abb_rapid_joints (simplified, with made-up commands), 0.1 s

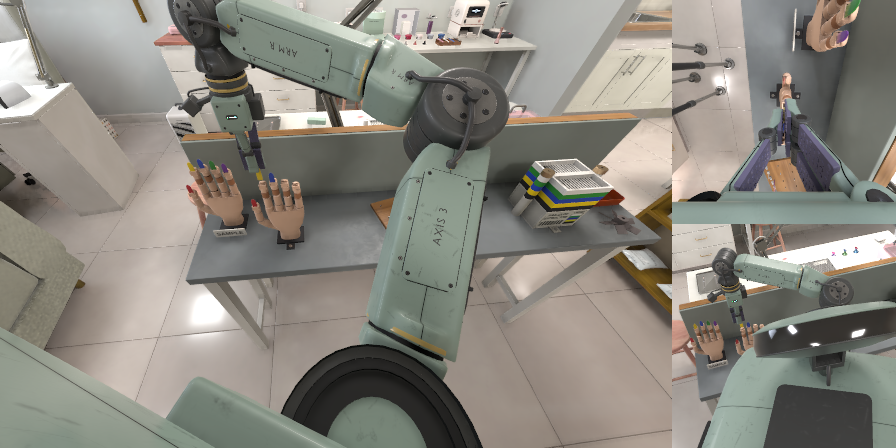R joints 6 116 -77 92 -64 101 -27, 575 349 260, 0 0 -100, 88 47 0, 1. Torso joints 619. Base. Camera 229 28 565, 62 23 -75, 35 -93 0
MoveAbsJ [6.3,115.5,-76.7,91.6,-63.6,101.5,-27.1], v10, fine, tool0;
g_MoveTo 0.8;
Set_torso [618.7];
Set_base [0.0,0.0,0.0];

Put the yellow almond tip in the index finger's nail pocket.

MoveAbsJ [6.7,114.7,-77.2,92.9,-64.4,100.3,-26.7], v100, fine, tool0;
g_MoveTo 0.0;
Set_base [0.0,-0.1,0.0];
